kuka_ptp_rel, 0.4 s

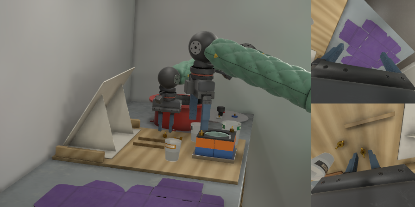R joints 123 56 -124 100 -73 81 -30, 780 -402 48, 0 1 -100, 92 -38 0, 31. L joints 112 39 -91 89 106 -103 51, 824 197 234, 0 0 -100, 0 100 0, 110. Torso joints 456. Base. Camera 1236 1571 576, -20 -96 -21, -98 19 7

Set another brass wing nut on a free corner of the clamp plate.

R: PTP_REL {A1 -3.15, A2 0.88, A3 2.89, A4 0.30, A5 -1.94, A6 0.45, A7 1.50}
R: GRIP(0.1)
L: PTP_REL {A1 0.06, A2 0.02, A3 0.03, A4 -0.01, A5 0.04, A6 -0.06, A7 -0.01}
SET_torso({t1 -0.9})
